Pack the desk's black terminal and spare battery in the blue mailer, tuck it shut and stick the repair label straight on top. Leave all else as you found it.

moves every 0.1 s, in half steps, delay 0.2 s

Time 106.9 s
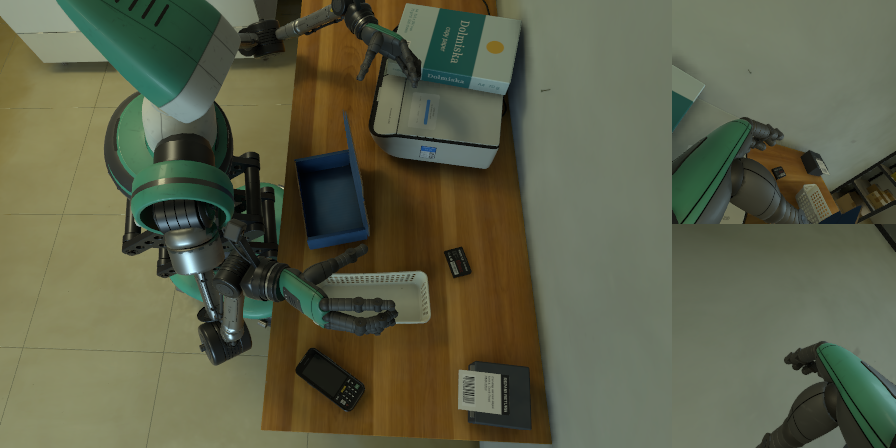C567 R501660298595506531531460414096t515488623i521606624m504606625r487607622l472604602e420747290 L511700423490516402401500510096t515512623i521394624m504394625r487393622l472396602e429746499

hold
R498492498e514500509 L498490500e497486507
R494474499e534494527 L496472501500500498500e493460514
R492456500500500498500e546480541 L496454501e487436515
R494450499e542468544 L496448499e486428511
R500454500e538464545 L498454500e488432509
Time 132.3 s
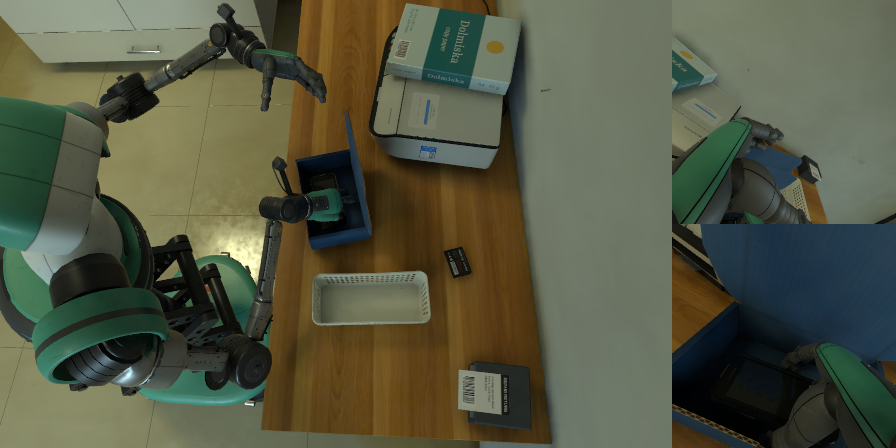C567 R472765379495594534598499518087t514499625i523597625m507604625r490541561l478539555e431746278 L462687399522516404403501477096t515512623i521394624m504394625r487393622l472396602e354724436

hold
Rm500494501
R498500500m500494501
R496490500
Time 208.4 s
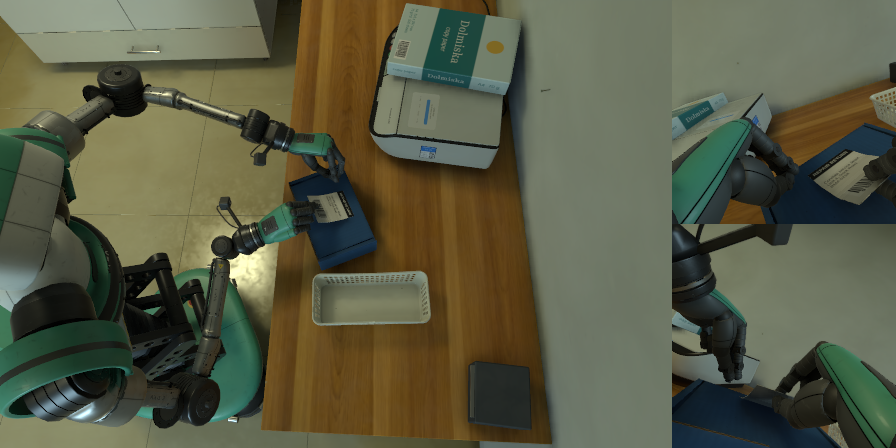C567 R466744365575551542555416504000t516541624i517552625m506544565r490543557l478541552e403753259 L479744386542584465409541490000t514459623i524452625m505450626r490459560l478459554e357707427

hold
hold
L501502488500500502500
L505502472500498504500
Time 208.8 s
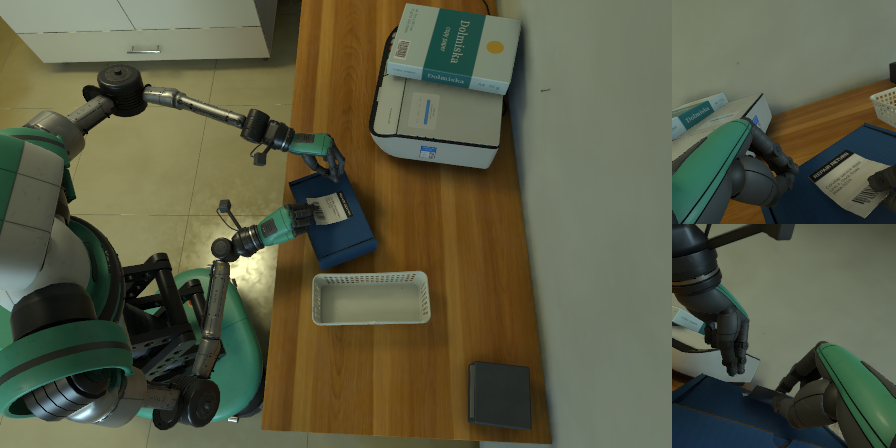C567 R465746365575550542554416503000t516541624i517552625m506544565r490543557l478541552e403752259 L480744386542584465409541490000t514459623i524452625m505450626r490459560l478459554e357707427

L507504456499496506500
L508506445499496510500
L508506443499496510500
L507508448499496508500
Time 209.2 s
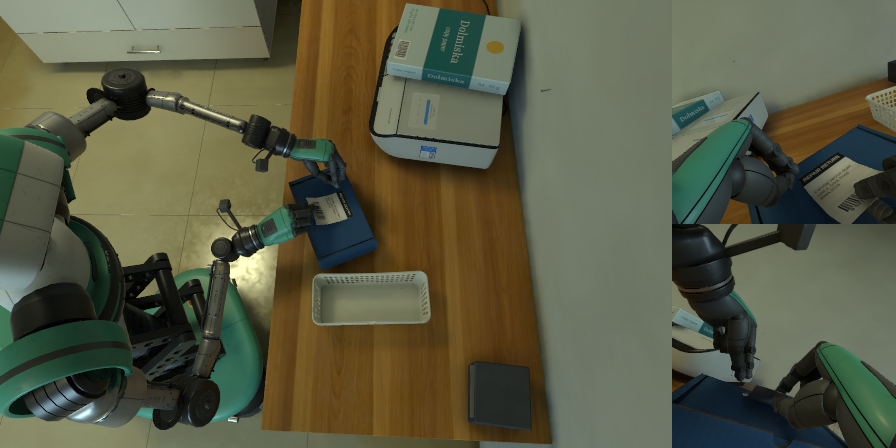C567 R465746365575550542554416503000t516541624i517552625m506544565r490543557l478541552e403752259 L480745380540585465408538488000t514459623i524452625m505450626r490459560l478459554e359709425

L504516466
Ri500496498l501500501 L502520482
R500498498t500501500i500499500l500500501 L501520492
R500496498t500499500i500501500l500500499 L500522496t500499499m501501499
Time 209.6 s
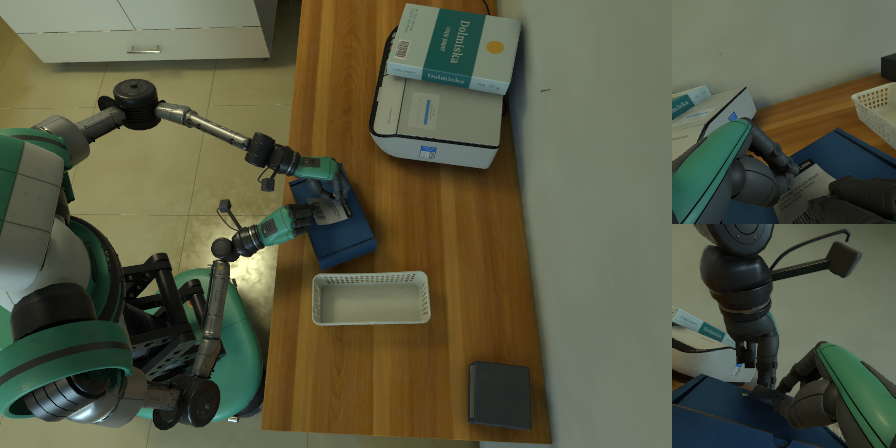C567 R465746364575550542554416503000t516541624i517552625m506544565r490543557l478541552e403752259 L482747370536587466407533486000t514459623i524452625m505450626r490459560l478459554e364713420

R502494498t500498500i500501500l500500499 L500522498
R502494498t500498500i500502500 Lm500501500
R502494498t501498500i500503500 L498520498500500504500t500499500
R500494498t500495500i499507500m500500501r500499501l500500501
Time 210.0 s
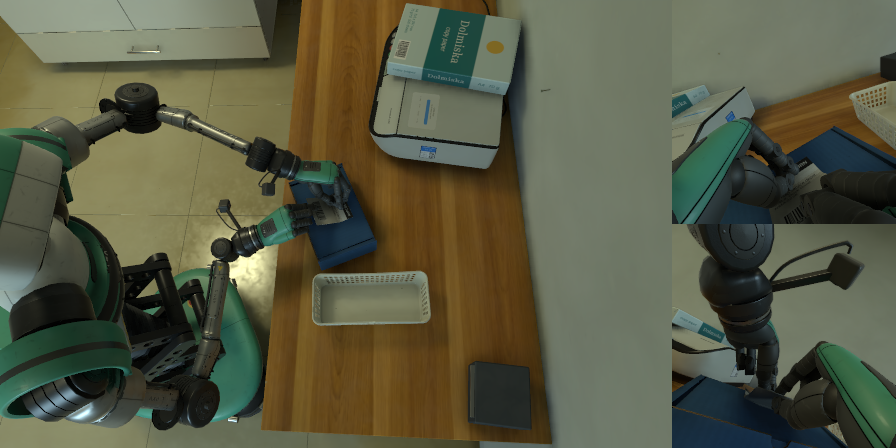C567 R465745364575550542554416503000t515539624i517553625m506544565r490543557l478541552e403752258 L482748369537586466407534486000t514459622i524452625m506451624r490459560l478459554e365714419

Rt500488500i499511500m500501503r500500503l501498503
R500498500t500488499m500500504r500498506l501498505 Lm500500501
Rt500490499i499506500m500500504r500499504
Rr500500503
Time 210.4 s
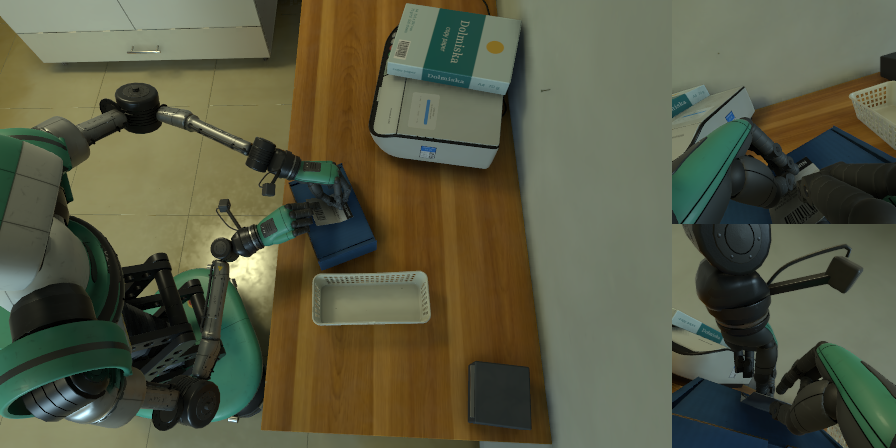C567 R465744364575550542554416503006t515531625i516560625m506544566r490542559l478540553e403752258 L482748369537587466407534486000t514459623i524452625m506451624r490459560l478459554e365714419

Rm500500502r500500502l500500502 Lt500500499
R496498500t501500500m500500502r500499503 Lt501491497i499502499m500504500l501501501
R490500497t502501500m500500502r500500502l500500502 Lt503479491i498508496m499509496l501500500
R483500494t502503500m500500502r500500501 Lt505470485i496512493m498513493r500499498l500500499
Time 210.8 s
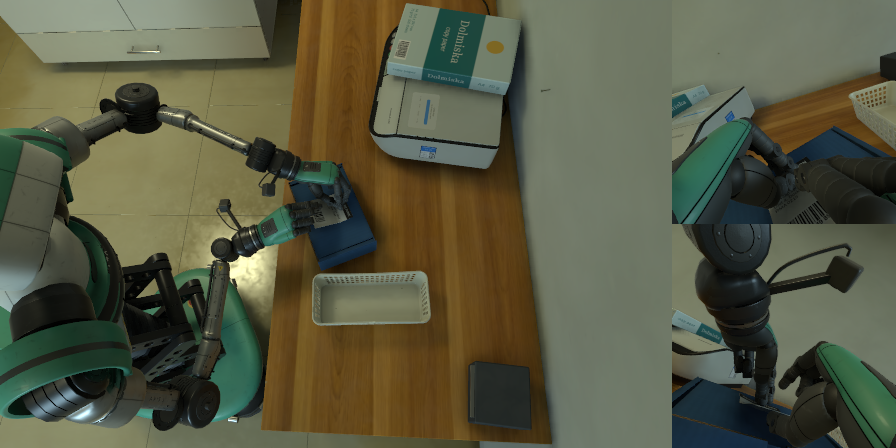C567 R466744364575550542554416503019t514522624i515566625m506544570r490541564l479539557e404752258 L482748369537587466407534486000t514459622i524452625m506451623r490459560l478459554e365715419

R475498491t501503500m500500502 L500520502i496511494l500500498
R469496491t500503500 Lm499510495r500499497l500499498
R467496489500500500500t500503500 Lr500499497l500499498
R477498492t499503500m500499501 Lt504474486m498509496l500499498
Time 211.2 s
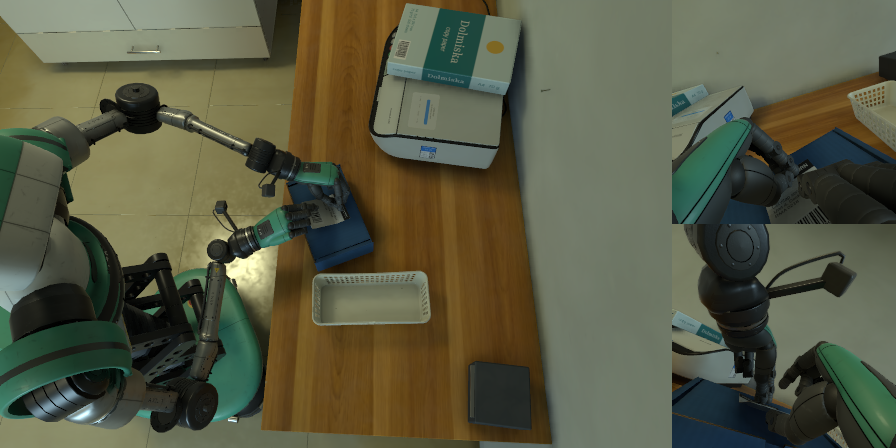C567 R463744363576550542554416503017t516523624i515567625m507544573r490541566l478539559e402753257 L482749368536587466407533486000t515456622i523452625m506454621r490458559l478460554e365715419

R490500497 Lt502482491i499510495m498505498r500499498l500499498
Lt501490496i501505498m498501501r500499498l500499498
Lt500499499i502500500m499498503r499499498l500499498
Lt500504501i501498501m500496504l500500499
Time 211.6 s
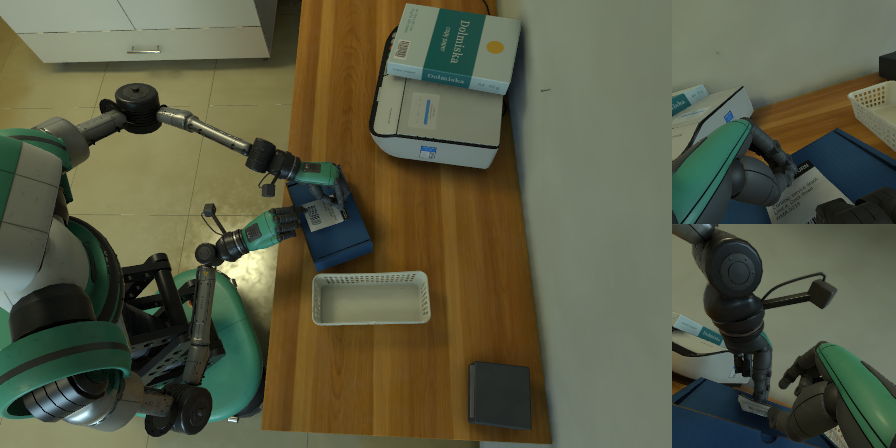C567 R457743361576550542554416503013t515527624i515567625m507543574r490541566l478539559e399753255 L482748368536587466407533486000t515455622i522451625m505453622r490457556l478458551e365715419

Lr500501502l501501502
Lt499502500r500502504l501502504
R504502504 Lr500502504
Lr500501503l501501503
